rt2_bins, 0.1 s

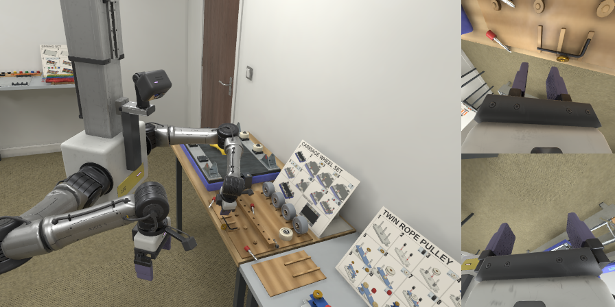R 406 -448 316, 0 0 -100, 0 -100 0, 94. L 456 103 86, -24 33 -91, 39 -83 -40, 35. Base. Camera 689 -986 932, -18 87 -46, 97 23 7

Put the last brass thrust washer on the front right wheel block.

0 128 128 128 128 128 128 0 127 121 127 128 128 127 161 128 128 128
